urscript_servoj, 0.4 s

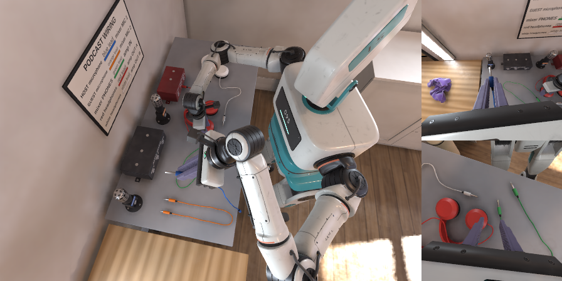R joints 71 39 -77 103 -95 102 -108, 397 -175 898, -20 -5 -98, 14 99 -7, 46. L joints 107 39 -64 108 -96 102 55, 502 146 1237, 57 -11 -81, -20 -98 0, 13. Torso joints 384. Base. Camera 445 365 1854, -5 -45 -89, -99 15 -1
servoj([1.2456, 0.6737, -1.3394, 1.8014, -1.6528, 1.7818, -1.8822]) # right
rq_move(164) # right
servoj([1.8703, 0.6871, -1.1130, 1.8819, -1.6828, 1.7778, 0.9587]) # left
rq_move(230) # left
set_torso([0.384])
set_base([0.000, 0.000, 0.0000])

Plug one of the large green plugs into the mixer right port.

servoj([1.2341, 0.5610, -1.4284, 1.6556, -1.5856, 1.7532, -2.1947]) # right
servoj([1.8714, 0.6866, -1.1121, 1.8806, -1.6816, 1.7782, 0.9580]) # left
rq_move(255) # left
set_base([0.000, 0.000, 0.0001])
